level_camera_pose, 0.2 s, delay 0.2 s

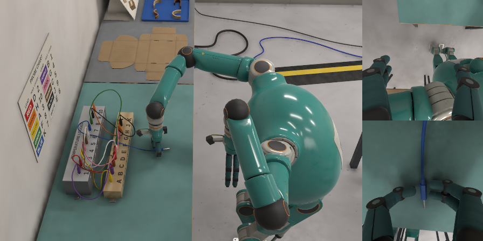R -100 1442 1340, 1 100 0, -18 0 98, 23, tips 0 -21 129, 12 20 131, -12 19 131. L 162 1099 958, 0 100 0, 4 0 100, 126, tips 0 75 145, 12 -74 147, -12 -74 147. Base. Camera 1449, 0 69 73, 100 0 0
R475861585501600500482500598023t500500500i500500500m500500500 L541775490500600500504500600126t500500500i500500500m500500500 B500500500

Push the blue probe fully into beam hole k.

R475862585500600500482500598021t500503500i500498500m500497500
